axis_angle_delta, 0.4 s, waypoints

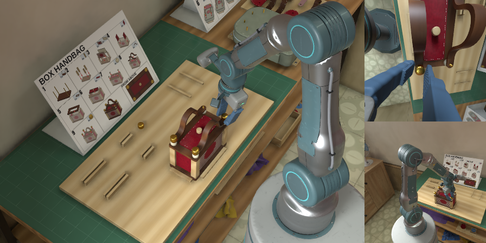R 410 -83 169, 16 -3 -99, 97 -17 17, 26. Camera -260 774 1404, 45 -46 -76, -71 -70 0

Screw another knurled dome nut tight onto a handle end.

position: -0.2 0.9 0.1; rotation: 0.00 0.01 1.00 49.4
